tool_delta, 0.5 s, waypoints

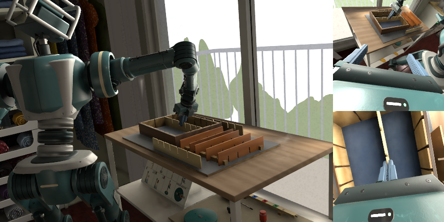R 31 418 1509, -26 87 42, 85 0 52, 3. L -527 209 1568, 86 50 -12, -10 -7 -99, 110. Base. Camera 479, -2 23 97, 99 11 0

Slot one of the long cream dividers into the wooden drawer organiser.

R498499502500500500498 L500500500 B500500500
